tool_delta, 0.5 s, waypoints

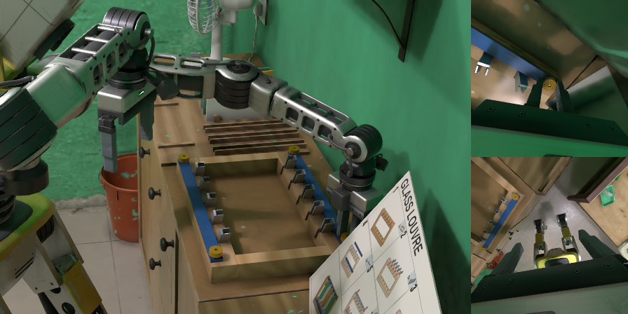R -148 615 1086, 0 100 0, -38 0 -92, 110. L 269 871 1223, 0 100 0, 56 0 -83, 25. Base. Camera 941, 2 50 87, 100 -5 0

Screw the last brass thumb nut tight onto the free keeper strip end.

R500500500 L500500500500500432515 B500500500
